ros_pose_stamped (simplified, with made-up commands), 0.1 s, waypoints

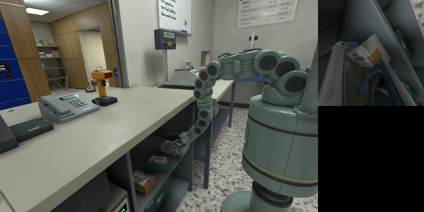R 587 -63 517, 68 0 -73, 0 100 0, 84, tips 0 -64 197, -38 12 116, 24 33 194, -23 32 194, -95 -31 192. Camera 135 767 1167, 52 -79 -32, -84 -53 -6
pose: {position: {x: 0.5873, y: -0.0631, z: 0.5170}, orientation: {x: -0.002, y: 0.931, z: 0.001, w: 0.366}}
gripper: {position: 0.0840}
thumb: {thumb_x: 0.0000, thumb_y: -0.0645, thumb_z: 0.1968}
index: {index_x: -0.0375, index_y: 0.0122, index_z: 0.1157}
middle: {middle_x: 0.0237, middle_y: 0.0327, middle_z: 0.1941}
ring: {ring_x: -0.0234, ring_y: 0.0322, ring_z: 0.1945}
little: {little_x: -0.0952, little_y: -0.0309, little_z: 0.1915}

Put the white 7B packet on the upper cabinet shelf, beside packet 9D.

pose: {position: {x: 0.5890, y: -0.0640, z: 0.5157}, orientation: {x: -0.002, y: 0.932, z: -0.004, w: 0.362}}
gripper: {position: 0.1088}
thumb: {thumb_x: 0.0000, thumb_y: -0.0782, thumb_z: 0.1945}
index: {index_x: -0.0377, index_y: 0.0122, index_z: 0.1160}
middle: {middle_x: 0.0306, middle_y: 0.0429, middle_z: 0.1954}
ring: {ring_x: -0.0312, ring_y: 0.0423, ring_z: 0.1957}
little: {little_x: -0.0950, little_y: -0.0309, little_z: 0.1916}
